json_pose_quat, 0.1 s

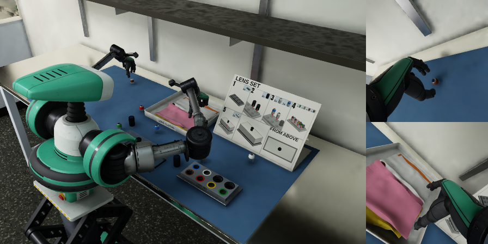R 640 -88 91, 3 4 -100, 98 18 4, 96, tips 15 -13 123, 24 106 124, 7 106 125, -10 40 66, -21 39 60. L 718 500 83, 6 3 -100, -88 -47 -7, 49, tips 15 -15 124, 24 -80 126, 6 -78 125, -10 -40 66, -21 -39 59. Base. Camera -397 -927 906, 62 55 -55, 66 -75 0
{"right": {"position": [0.640, -0.088, 0.091], "rotation": [0.002, -0.641, -0.767, -0.027], "gripper": 0.096, "thumb": [0.015, -0.013, 0.123], "index": [0.024, 0.106, 0.124], "middle": [0.007, 0.106, 0.125], "ring": [-0.010, 0.040, 0.066], "little": [-0.021, 0.039, 0.060]}, "left": {"position": [0.718, 0.500, 0.083], "rotation": [0.030, -0.856, 0.516, -0.017], "gripper": 0.049, "thumb": [0.015, -0.015, 0.124], "index": [0.024, -0.080, 0.126], "middle": [0.006, -0.078, 0.125], "ring": [-0.010, -0.040, 0.066], "little": [-0.021, -0.039, 0.059]}, "base": [0.000, 0.000, 0.000]}

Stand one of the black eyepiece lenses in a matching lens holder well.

{"right": {"position": [0.640, -0.089, 0.091], "middle": [0.006, 0.106, 0.125]}, "left": {"position": [0.722, 0.506, 0.077], "rotation": [0.033, -0.858, 0.513, -0.018], "gripper": 0.042, "thumb": [0.015, -0.020, 0.124], "index": [0.024, -0.075, 0.125], "middle": [0.006, -0.075, 0.125], "ring": [-0.011, -0.040, 0.066], "little": [-0.021, -0.039, 0.060]}}
